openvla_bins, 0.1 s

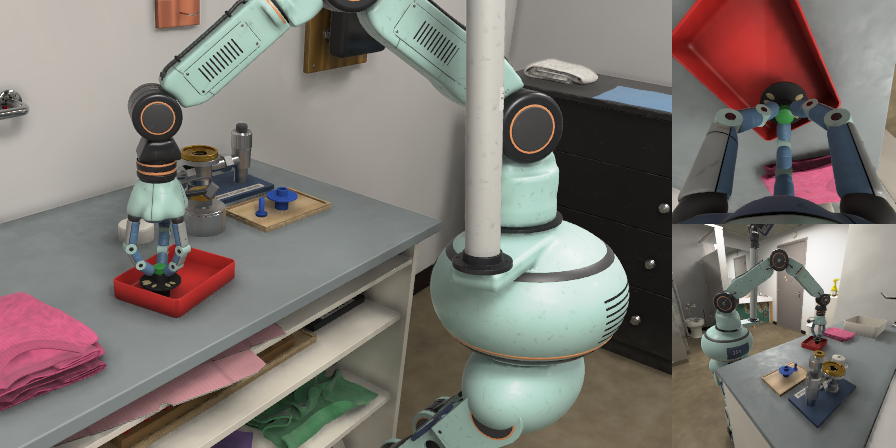R -283 65 1195, -6 92 39, 2 39 -92, 16, tips 0 -15 146, 14 8 146, -15 8 146. Base. Camera 607, 7 -92 -39

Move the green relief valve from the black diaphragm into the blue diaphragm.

128 122 126 128 128 128 3 128 128 128 128 128 128 128 128 128 128 128 128
